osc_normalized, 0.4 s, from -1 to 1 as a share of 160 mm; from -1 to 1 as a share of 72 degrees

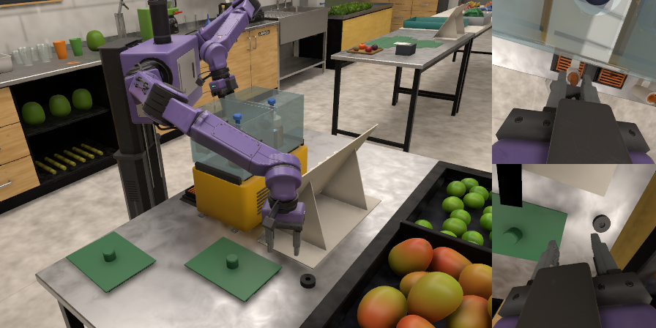R 526 -592 95, 0 2 -100, 100 -7 0, 54. L 297 -62 252, 27 -12 -96, -40 -91 0, 26. Base. Camera 595 -1371 718, -17 88 -45, 98 17 -4

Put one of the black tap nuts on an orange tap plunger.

[0.103, 0.020, -0.005, 0.092, -0.034, -0.288, -0.14, 0.113, 0.318, 0.332, 0.000, 0.000, 0.000, 0.46, 0.000, 0.000, 0.000]
